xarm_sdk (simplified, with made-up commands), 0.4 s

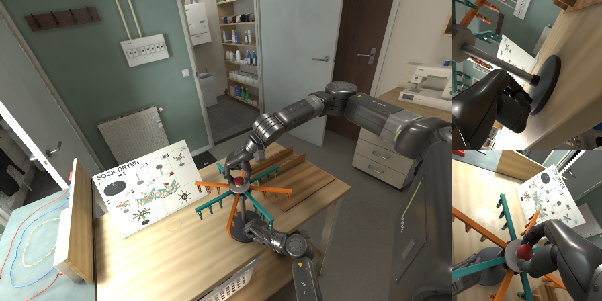R 498 -70 263, 0 0 -100, 92 40 0, 26, tips 14 27 124, 24 67 125, 7 69 125, -10 40 66, -21 39 59. L 460 -30 20, 63 22 -74, -75 41 -52, 0, tips 21 -44 80, 17 -51 125, 6 -43 75, -10 -40 66, -22 -38 60. Base. Camera 168 351 758, 55 -62 -56, -81 -57 -15
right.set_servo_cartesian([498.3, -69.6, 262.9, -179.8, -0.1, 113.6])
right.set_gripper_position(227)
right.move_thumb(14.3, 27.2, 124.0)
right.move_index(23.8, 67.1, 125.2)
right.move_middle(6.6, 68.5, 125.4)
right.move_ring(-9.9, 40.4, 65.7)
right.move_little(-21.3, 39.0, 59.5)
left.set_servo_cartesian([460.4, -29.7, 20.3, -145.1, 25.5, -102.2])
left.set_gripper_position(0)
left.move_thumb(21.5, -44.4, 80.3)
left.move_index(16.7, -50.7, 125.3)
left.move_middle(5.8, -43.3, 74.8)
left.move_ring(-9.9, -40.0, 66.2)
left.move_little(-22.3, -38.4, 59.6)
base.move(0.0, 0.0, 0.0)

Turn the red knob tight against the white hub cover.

right.set_servo_cartesian([500.9, -68.2, 263.6, -180.2, -0.1, 84.5])
right.set_gripper_position(59)
right.move_thumb(21.8, 63.5, 107.6)
right.move_index(21.3, 47.8, 118.7)
right.move_middle(5.3, 46.3, 115.4)
right.move_ring(-9.9, 40.3, 61.5)
right.move_little(-20.1, 39.1, 55.2)
left.set_servo_cartesian([459.3, -26.4, 11.2, -146.2, 25.6, -102.6])
left.move_thumb(21.4, -44.5, 80.4)
left.move_index(17.7, -44.0, 122.4)
left.move_middle(5.7, -43.3, 75.6)
left.move_ring(-10.1, -40.2, 65.9)
left.move_little(-22.3, -38.4, 59.5)
base.move(-0.1, 0.0, 0.0)
